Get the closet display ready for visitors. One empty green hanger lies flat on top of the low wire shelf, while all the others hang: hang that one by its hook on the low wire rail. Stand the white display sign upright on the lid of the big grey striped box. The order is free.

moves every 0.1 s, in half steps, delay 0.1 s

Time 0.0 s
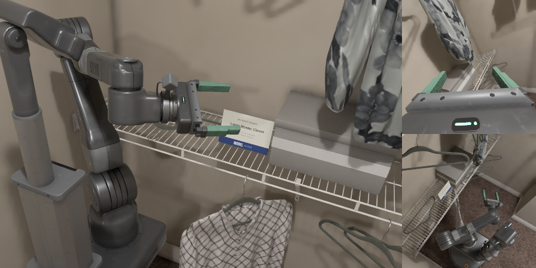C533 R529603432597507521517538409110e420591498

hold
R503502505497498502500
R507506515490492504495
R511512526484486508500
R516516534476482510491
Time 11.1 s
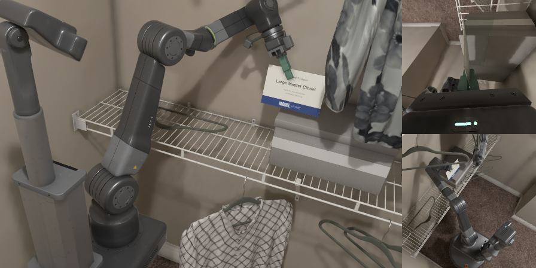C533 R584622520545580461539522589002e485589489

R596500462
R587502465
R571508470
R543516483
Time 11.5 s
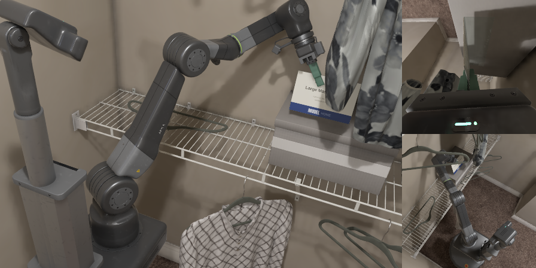C533 R605623512545580461539522589002e501598493

R520520490
R506518494
R502512496
R499506498
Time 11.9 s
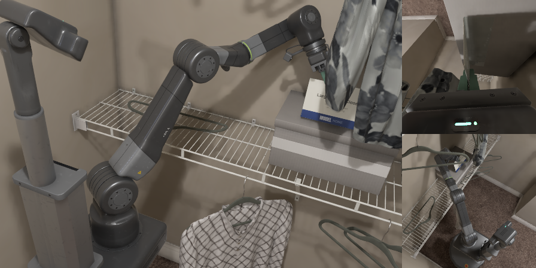C533 R613628510546580460539522589002e505601493

hold
hold
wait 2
R496496500
R494494501
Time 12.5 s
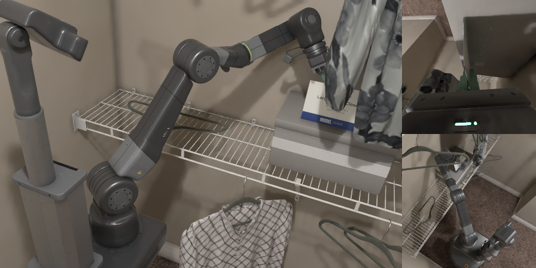C533 R613629510546580461539522589002e506601493

hold
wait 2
R496498498500500500533
hold
hold
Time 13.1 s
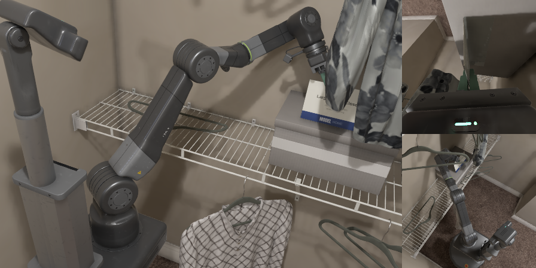C533 R613628510546580461539522589002e505601494

hold
hold
R497498499
hold
hold
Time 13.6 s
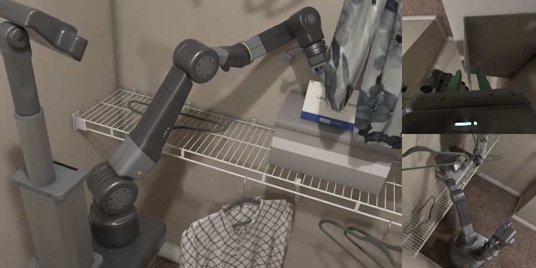C533 R613628510546580460539522589035e506601494

R489484505
R480470513
R470454521
R463444527503500501500
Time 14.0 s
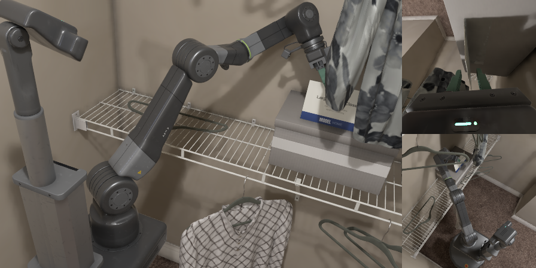C533 R610624512546580461539522589035e505601494

R447444535510500501500
R432454542517500504503
R416468542523502507500
R406486541528504511504
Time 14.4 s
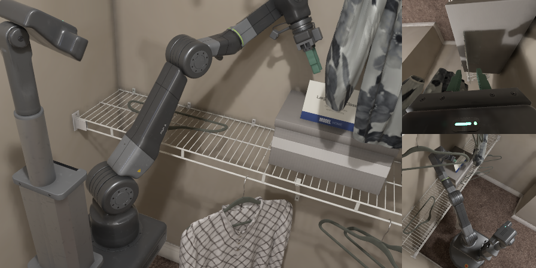C533 R598614521544584468539515591035e500599496

R399498538527506514500
R398508537526506515500
R397516535524506516500
R395520532524506516503
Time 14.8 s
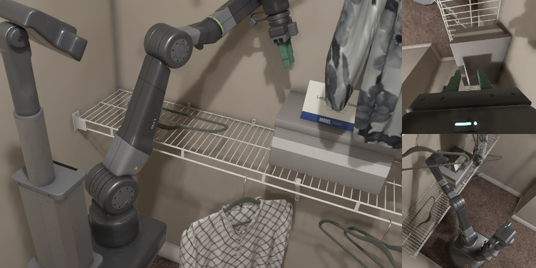C533 R577614529534593484542501591039e487590490

R397522531521508515500
R397524531519508516500
R398524530518508517500
R397524528515508517503
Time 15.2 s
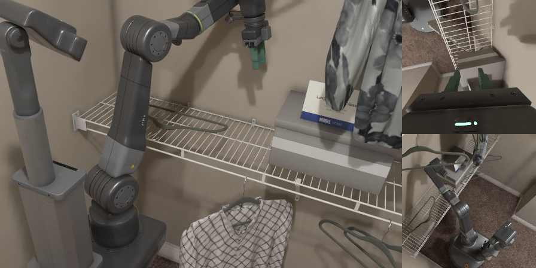C533 R555620536523597496547492588042e473584482

R397526528515510517500
R399526527513510518500
R398526525513508518500
R398528525512508519500
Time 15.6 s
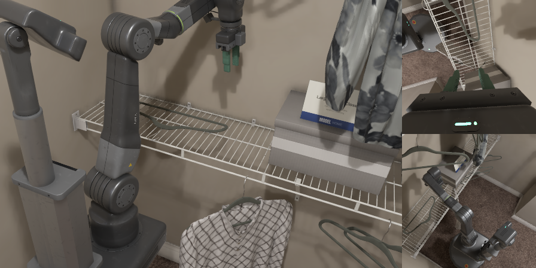C533 R530627543509599506555490583045e461580472

R398526525512510519500
R401526526510510520500
R400526524510508520500
R398528525509508523500
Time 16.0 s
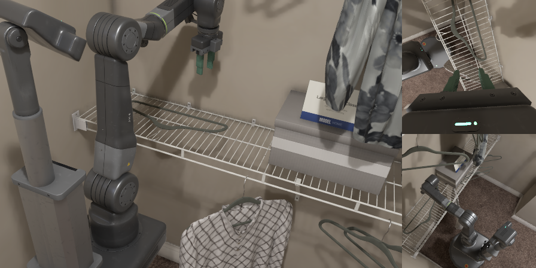C533 R511632548497599512562492578045e457579468

R398528525509508523500
R402526525508508521500
R420520519506506517500
R445514513504506514500
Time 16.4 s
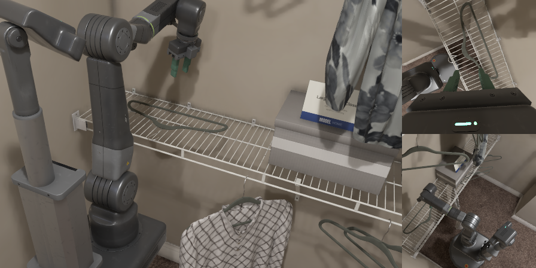C533 R489638553483597519567497574045e453578462

R472506508
R490502504502500503500
hold
hold
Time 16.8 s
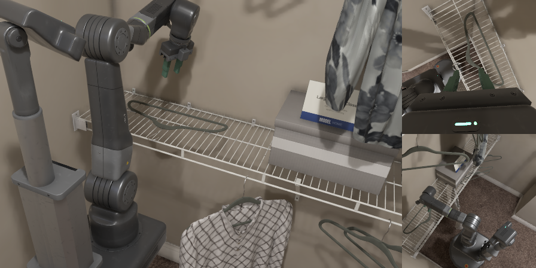C533 R484639555479595521568499573045e452578461

R501498497
hold
R502500499
R503500498
hold
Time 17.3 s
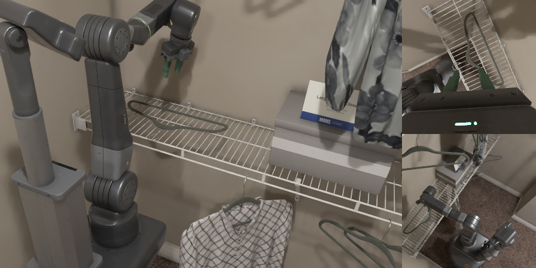C533 R484639554479595521568499573045e452578460

hold
hold
R500504500
R500512500e501514502
R500526500e501530502
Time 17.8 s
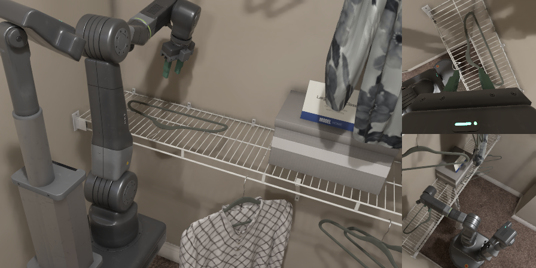C533 R484640554479595521568499573045e452578461

R499540498e500540500
R499550498e500542500
R499552498e501542502
R500544500e501542502
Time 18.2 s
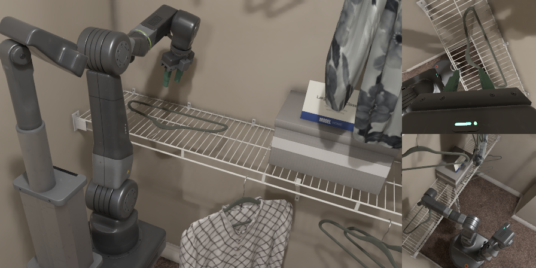C533 R484650554479595521568499573045e452586461

R500540500e501542502
R499542498e500542500
R499542498e500542500
R499540498e500542500
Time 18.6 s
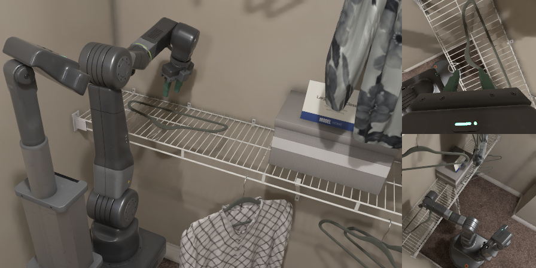C533 R484659554479595521568500573045e452595461

R500538500e501542502
R500538500e501542502
R499540498e500542500
R499534498e500542500
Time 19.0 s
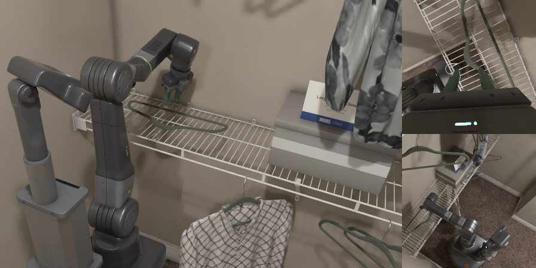C533 R484668554479595521568499573045e452604461

R499520498e500534500
hold
hold
hold
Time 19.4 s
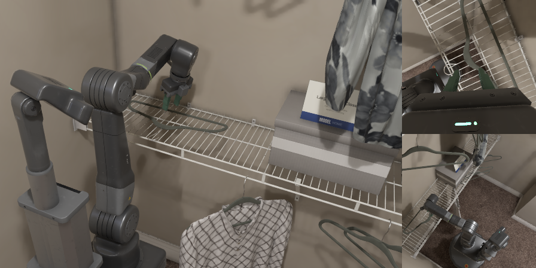C533 R484671554479595521568499573045e452611460

R500502500
hold
R498504501
R493516504
R485530509
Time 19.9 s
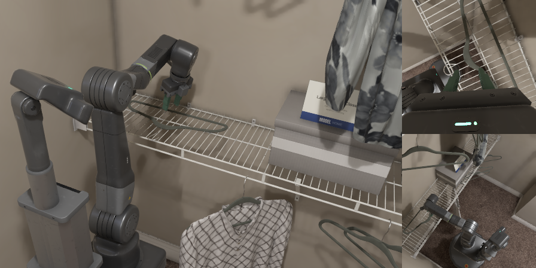C533 R484672555479595521568499573045e452610461

R476546515
R469558519498498501500
R468562520
R470558521
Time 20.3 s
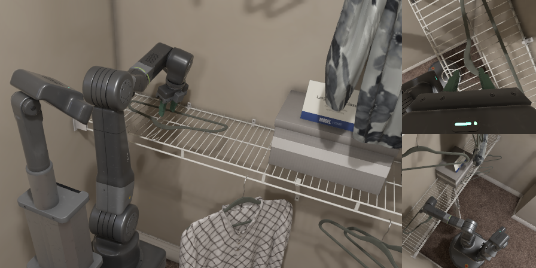C533 R479681558478595520568500573045e452611463

R475550517
R481544512500500500497
R488534507
R491526505
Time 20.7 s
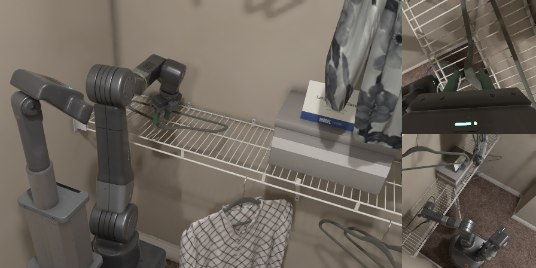C533 R474693562478596519568501574045e453611467

R495520503
R497514502
R498506501502500499497
hold
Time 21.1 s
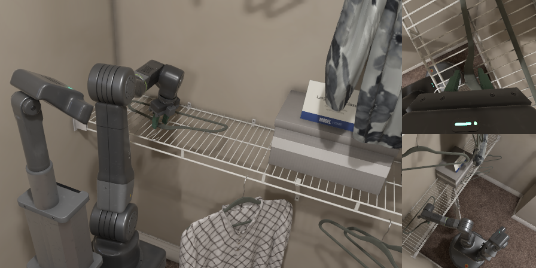C533 R473698563478596519568501574042e453611469

R500502500500500500497
hold
R500502500500500500497
hold
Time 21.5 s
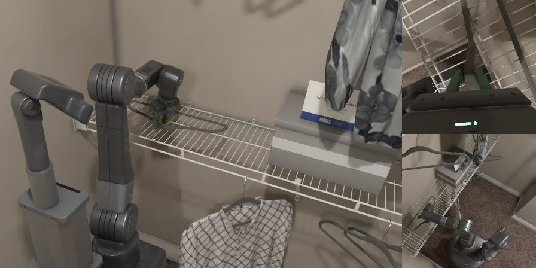C533 R473698562478596519568501574037e453611469

R500500500502500499497
hold
R500500500502500499497
hold
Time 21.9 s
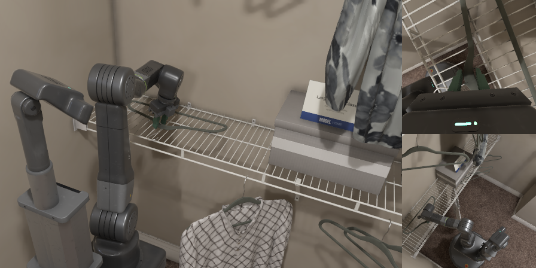C533 R473698563478596520568500574031e453611469

R500500500500500500497
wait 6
R500502500
hold
hold
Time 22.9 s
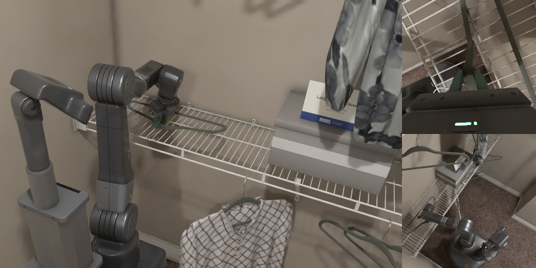C533 R473698563478596520568500574028e453611469

R501480497501500502500
R499460494
R491450477
R483452461
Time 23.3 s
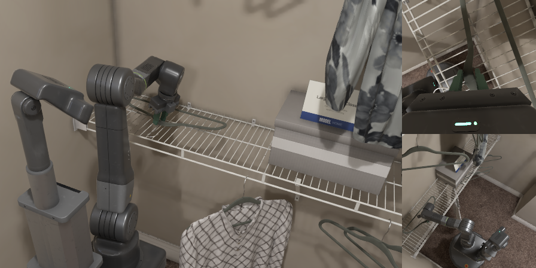C533 R472692562477595520568501574028e453611467

R479454450
R479458447
R486474466500500500497
R495492489
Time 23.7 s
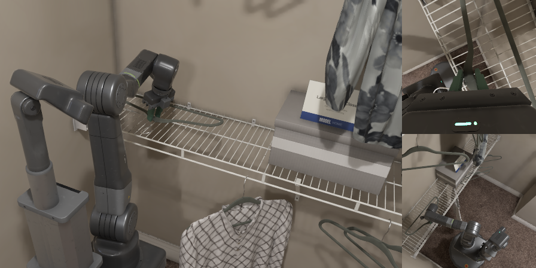C533 R468683551478595521568500574027e450610453

R500500500
hold
hold
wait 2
R482490497503500493500
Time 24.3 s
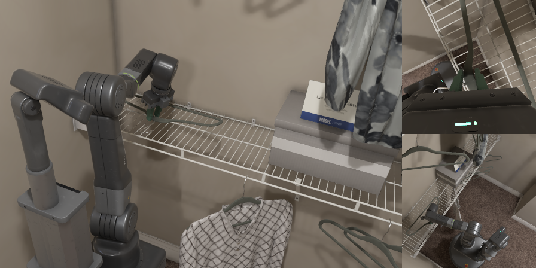C533 R468683551477595520568500574027e450610453

R459482495505502485500
R437472489507502477500
R427468484507500470500
R432470474509496469500
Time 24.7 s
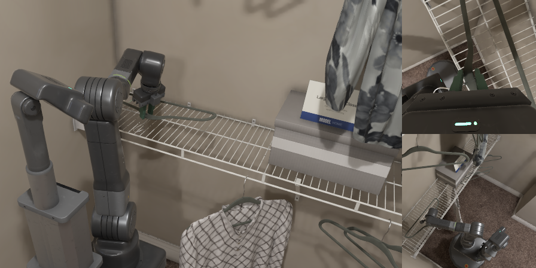C533 R460679550487596523568491573027e450611446

R447474464512490469500
R467476454513484471500
R481478446512480474500
R490482445510476478500
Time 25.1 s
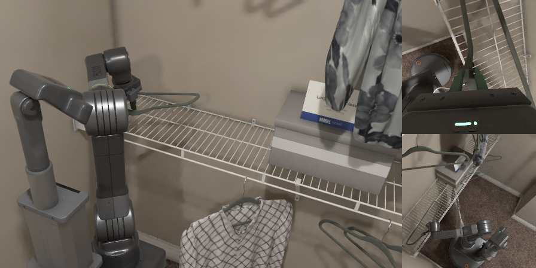C533 R448673543509595531558470576026e458613433

R493484450508474479500
R492490460508472479500
R491498466505472478500
R488508470503472477497
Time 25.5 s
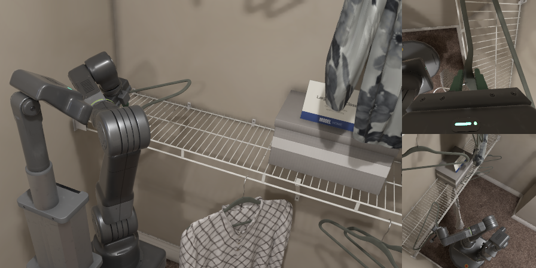C533 R446670532518590541536455582026e470617423

R487516475499474475500
R484526482498476473500
R483534487498478473500
R482538490498478473500
